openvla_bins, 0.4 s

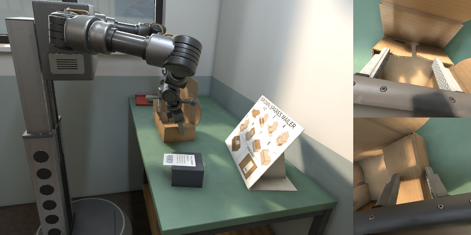R 17 39 1153, 20 71 68, 23 64 -73, 48. L -46 -43 1333, -7 92 38, 96 -4 26, 80. Base. Camera 1407, 6 -92 -38

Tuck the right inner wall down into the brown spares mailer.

132 139 136 90 140 99 110 128 128 128 128 128 128 185 128 128 128
